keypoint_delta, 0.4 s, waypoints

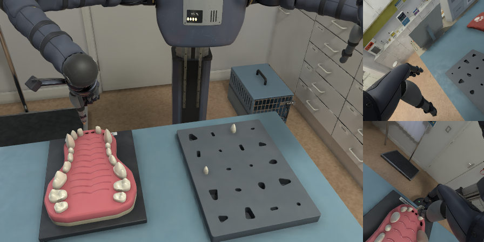R -257 561 715, 0 100 0, -33 0 94, 0, tips 15 36 125, 16 58 126, 6 44 64, -10 41 58, -21 41 52. L 382 358 621, 0 100 0, -8 0 100, 96, tips 15 12 123, 21 -106 124, 4 -106 125, -13 -107 122, -28 -104 102. Base. Camera 682, 1 63 78, 100 -2 0

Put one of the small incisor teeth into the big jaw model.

R501528499499499505502499497t501509497i501492497m500500500r500500501l501499500 L500500499 B500500500
